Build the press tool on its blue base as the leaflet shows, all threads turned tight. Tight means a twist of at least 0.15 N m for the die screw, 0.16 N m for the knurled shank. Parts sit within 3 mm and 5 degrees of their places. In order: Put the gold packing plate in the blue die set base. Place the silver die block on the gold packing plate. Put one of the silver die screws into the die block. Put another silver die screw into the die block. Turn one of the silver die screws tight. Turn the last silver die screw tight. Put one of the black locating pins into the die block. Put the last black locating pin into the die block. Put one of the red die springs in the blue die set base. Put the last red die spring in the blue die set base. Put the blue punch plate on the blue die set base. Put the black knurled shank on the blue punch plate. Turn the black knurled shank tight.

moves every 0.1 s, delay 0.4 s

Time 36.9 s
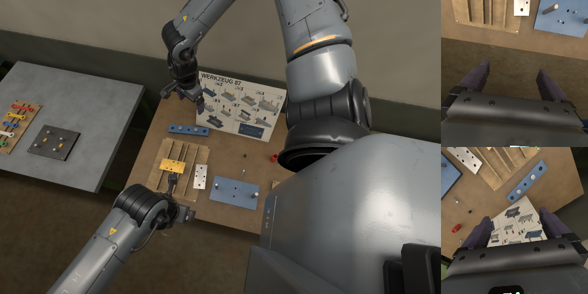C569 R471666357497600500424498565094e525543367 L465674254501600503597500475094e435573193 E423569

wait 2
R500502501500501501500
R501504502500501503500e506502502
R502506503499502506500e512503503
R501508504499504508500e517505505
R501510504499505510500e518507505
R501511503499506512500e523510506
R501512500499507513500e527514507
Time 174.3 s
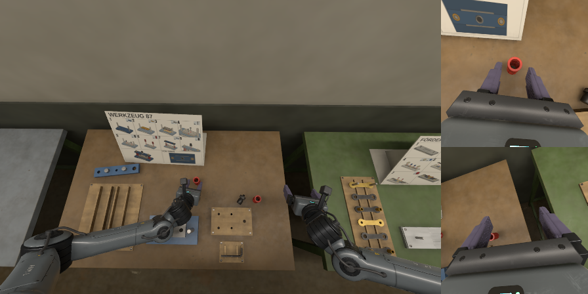C570 R575684272509578562599500486094e640601208 L469723285512577563598500482049e391636224 E500569

L501511509
L502509508
L501505505
hold
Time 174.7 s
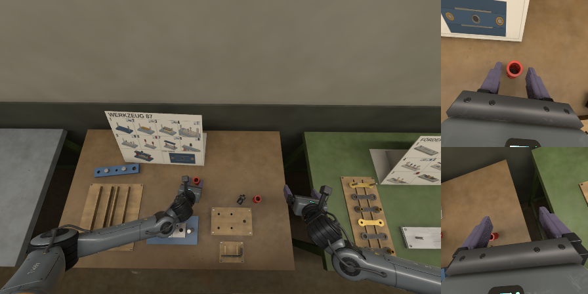C570 R575684272509578562599500485094e640601208 L470728288512577563598500482049e393637225 E500569

hold
hold
L500500499500500500460
L500500499500500500460
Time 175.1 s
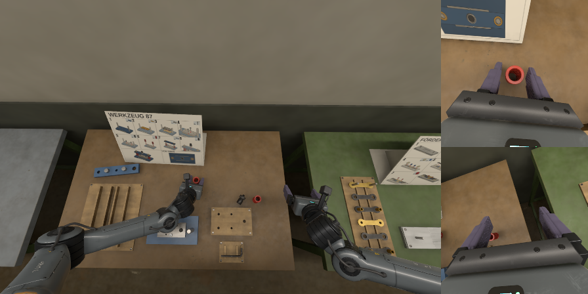C570 R575684272509578562599500486094e640601208 L470731291512577563598500482049e396639226 E500569

L500500500500500500460
hold
L500500500500500500460
hold
hold
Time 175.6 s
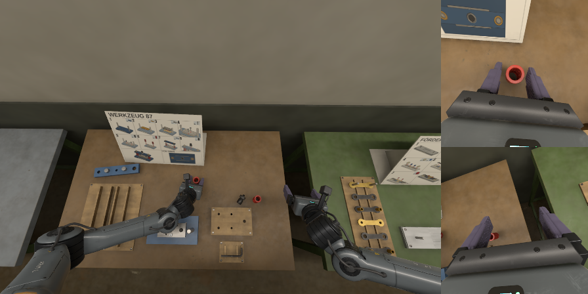C570 R575684272509578562599500486094e640601208 L470731291512577563598500482048e396639226 E500569

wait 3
L500489499500501500500
L500478494499504501500
L499473480496513502500
L500471463494522503500
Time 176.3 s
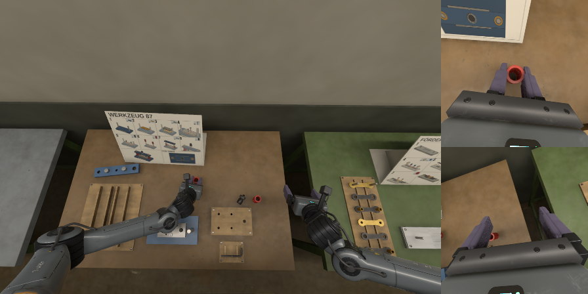C570 R575684272509578562599500486094e640601208 L470731291512577563598500482030e396639226 E500569

L499471453494527503500
L499472450495528502500
L499472449497528500500
L499471448498529499500
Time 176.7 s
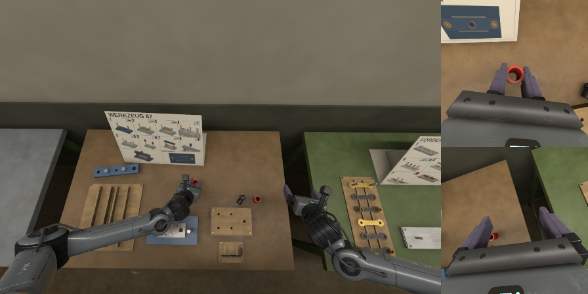C570 R575684272509578562599500486094e640601208 L470721284518579558595501468030e389634226 E500569

L499471448500530497500
L500471448501530496500
L500472450502528495500
L499477455503525494500
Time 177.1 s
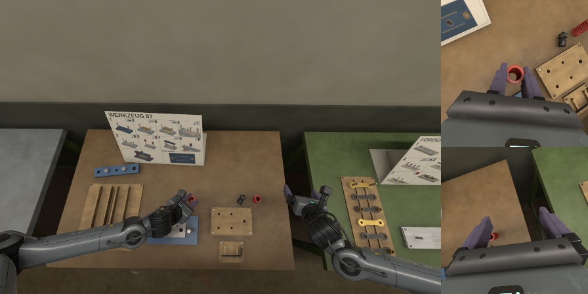C570 R575684272509578562599500486094e640601208 L470709262538583541573500432030e374620223 E500569

L499493469503518495500
L500507484502509497500
L501508494
L500503498500501500500
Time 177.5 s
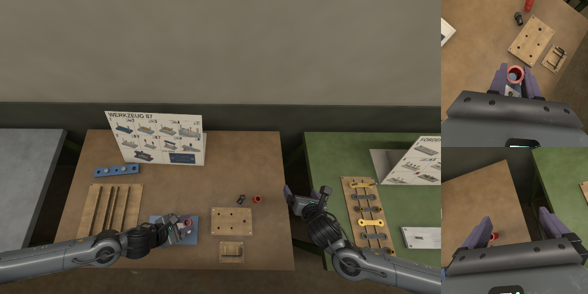C570 R575684272509578562599500486094e640601208 L469696240556579522538499407030e363606217 E500569

hold
hold
L500504501
L499509501
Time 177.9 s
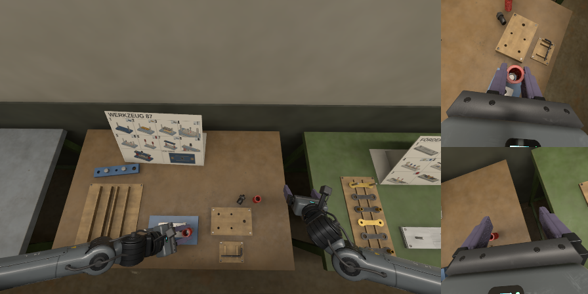C570 R575684272509578562599500486094e640601208 L469697233562577517526500403030e361603214 E500569

L500514501
L500517500
L500523501
L500529500e510516507
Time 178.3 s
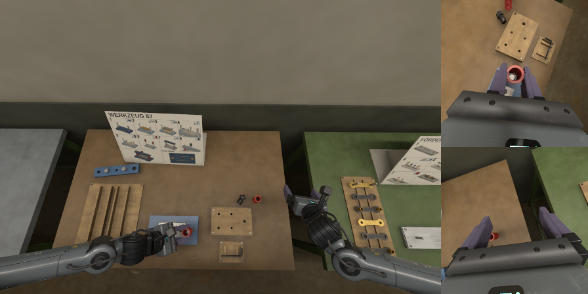C570 R575684272509578562599500486094e640601208 L469699234562577516525501403030e362604215 E500569

L500532500
L500532501
L499528500
L499523500
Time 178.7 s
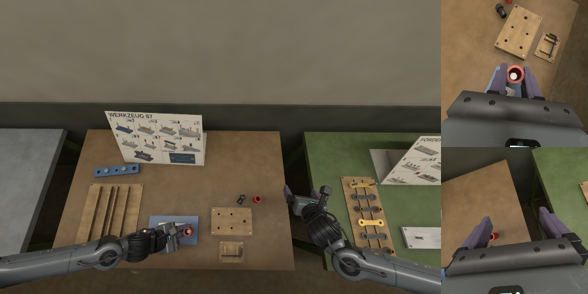C570 R575684272509578562599500486094e640601208 L469708234562577516525500403030e364608216 E500569

L500517500
L500510500
L500504500
hold
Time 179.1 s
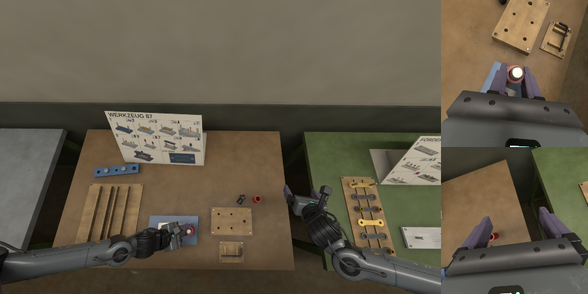C570 R575684272510578562599500485094e640601208 L469721234562577516525500403030e369616218 E500569

hold
hold
L500500500500500500512
hold
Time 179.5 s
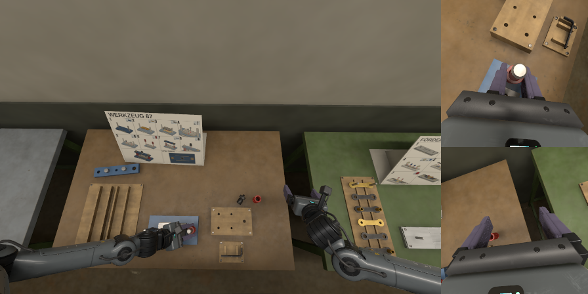C570 R575684272509578562599500486094e640601208 L469725234562577516525500403030e371619218 E500569

hold
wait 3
L499498500
L497489500
L498480501500499501500
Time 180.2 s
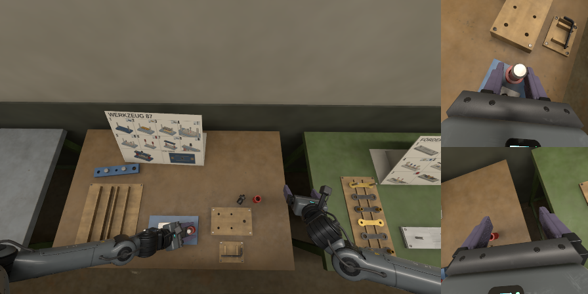C570 R575684272509578562599500486094e640601208 L469725234562577516525500403042e371619218 E500569

L517481508499495501500
L539488516499492500504
L552494520500491500500
L553498521500491501507
L554500522500491501500
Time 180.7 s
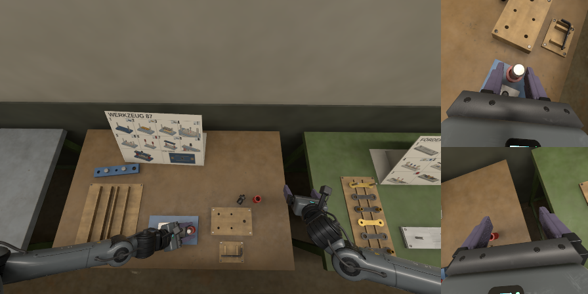C570 R575684272509578562599500486094e640601208 L468720234561577517526501403042e369616217 E500569

L555500522500490500500
L554499521500490499500
L554499521500491500500
L554499522500491500500
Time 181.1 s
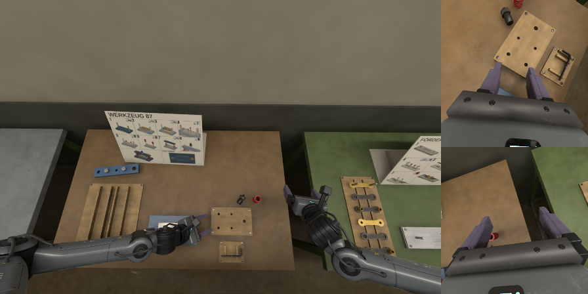C570 R575684272509578562599500485094e640601208 L488717242558578524538500408049e379627222 E500569

L554500522501490499500
L551503521501491499500
L545506520501492499500
L531511516
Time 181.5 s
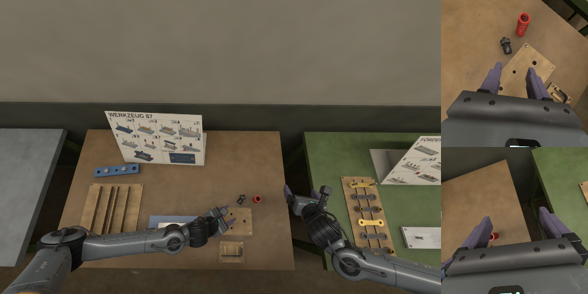C570 R575684272510578562599500485094e640601208 L513717252554578532551500414049e399641226 E500569

L517514509500499500500
L505510504
L501503501
hold
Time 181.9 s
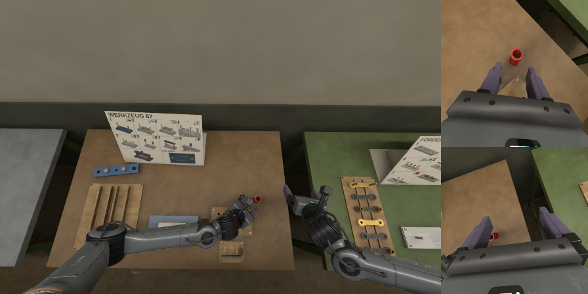C570 R575684272510578562599499485094e640601208 L535719262550577540563500422049e423648228 E500569

hold
L503506504
L506512507
L509513507
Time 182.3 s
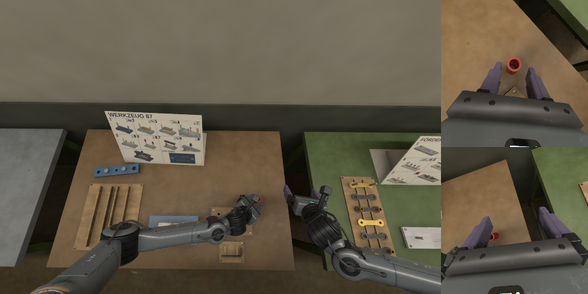C570 R575684272509578562599500485094e640601208 L540723264550577541563500423049e429649229 E500569

L508512507500499500500
L507511506
L505509505
L503505502
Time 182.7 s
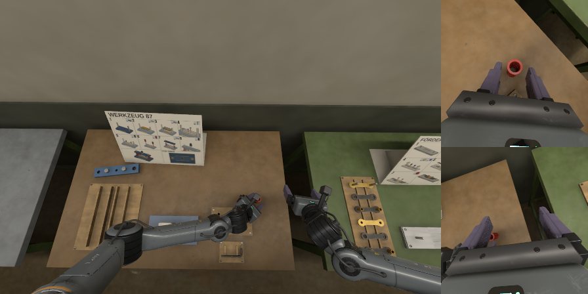C570 R575684272509578562599500485094e640601208 L542726266550577541563500423049e431649229 E500569

hold
hold
L500500500
L500500500500500500460
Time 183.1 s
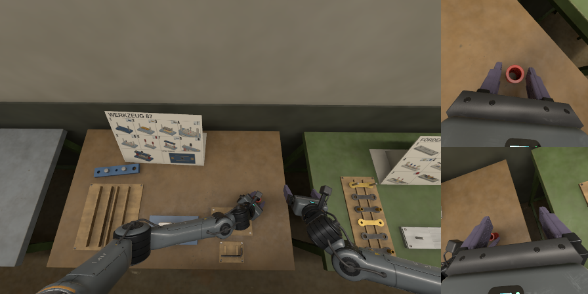C570 R575684272509578562599500485094e640601208 L544730269549577541564500423049e437649229 E500569

L500500500500500500460
L500500500500500500460
hold
L500500500500500500465
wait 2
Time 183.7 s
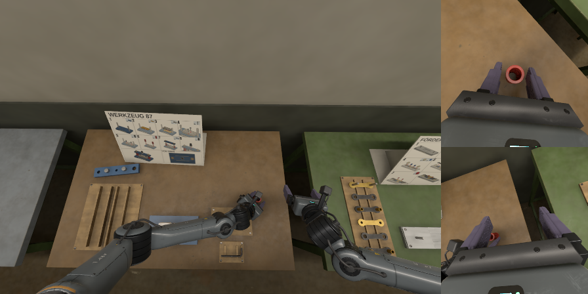C570 R575684272509578562599500486094e640601208 L545731269549577541564500423042e438649229 E500569

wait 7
L498489500
L493478498500499500500
L476477495499496500500
L459482489499493501500
L448485486499492501500e454496488
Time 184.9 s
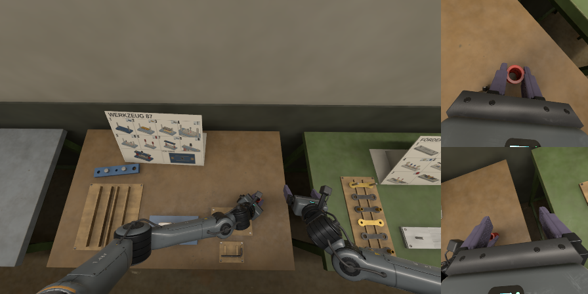C570 R575684272509578562599500486094e640601208 L545731269549577541564500423030e438649229 E500569

L446486486499492501500e453493486
L446486486500492501500
L446486486500492500500
L446487486500493500500
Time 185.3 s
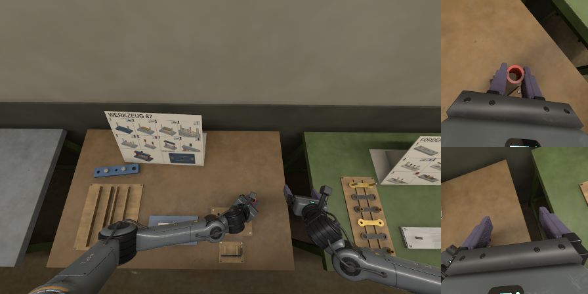C570 R575684272509578562599500486094e640601208 L534722266546578543568500427030e425649229 E500569

L446487486500493501500
L446487485500492501500
L446487486500492500500
L446486486500493500500
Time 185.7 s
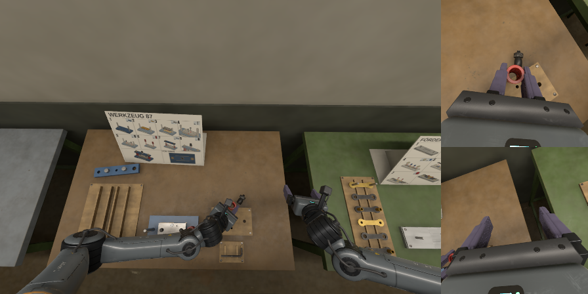C570 R575684272509578562599500486094e640601208 L510715259540578547577499436030e404644223 E500569

L446486486501493500500
L446487486501492500500
L446487486501492500500
L447486486501492500500
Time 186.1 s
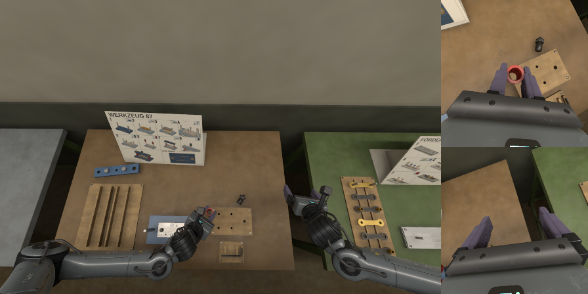C570 R575684272509578562599500486094e640601208 L486709253534579551584499445030e386635217 E500569

L446486486501492500500
L446486486501492500500
L447486486501492500500
L448488486501492500500
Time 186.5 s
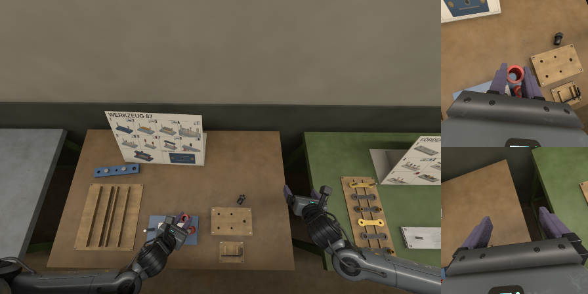C570 R575684272509578562599500486094e640601208 L462703246528578555589500455030e371621208 E500569

L453492488501493499500
L468502492501496499500
L484511496501498500500
L495510498
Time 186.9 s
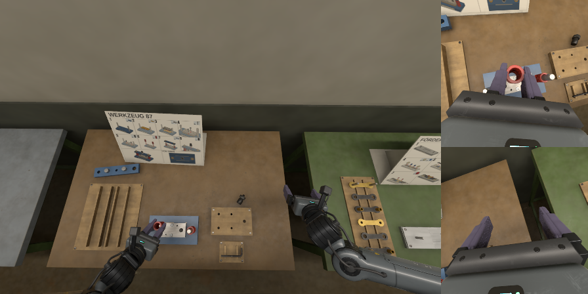C570 R575684272509578562599500486094e640601208 L438696240521578560594500466030e360602202 E500569

hold
hold
hold
L500504500
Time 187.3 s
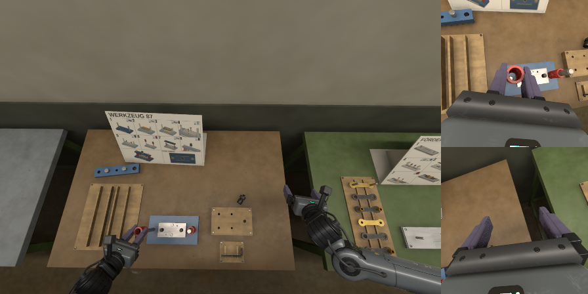C570 R575684272509578562599500486094e640601208 L423697236518576562596500473030e357593200 E500569

L500509499
L500513499
L500517499
L500523500
